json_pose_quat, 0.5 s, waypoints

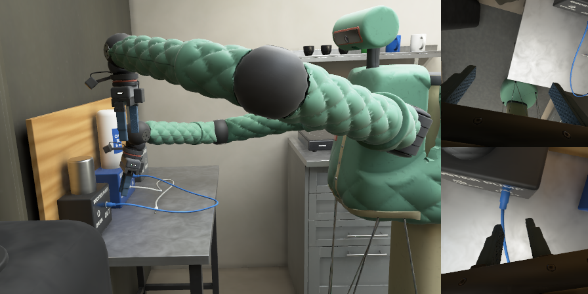R 895 -20 113, 28 13 -95, 41 -91 0, 34. L 785 245 361, 0 0 -100, 0 -100 0, 110. Base. Camera 521 1230 523, 2 -98 -21, -100 -2 -4
{"right": {"position": [0.895, -0.020, 0.113], "rotation": [0.033, -0.966, -0.206, -0.155], "gripper": 0.034}, "left": {"position": [0.785, 0.245, 0.361], "rotation": [0.000, -1.000, 0.000, 0.001], "gripper": 0.110}, "base": [0.000, 0.000, 0.000]}

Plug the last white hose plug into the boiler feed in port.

{"right": {"position": [0.859, -0.061, 0.102], "rotation": [0.078, -0.860, -0.485, -0.136]}, "left": {"position": [0.785, 0.246, 0.361], "rotation": [0.001, -1.000, 0.000, 0.001]}}
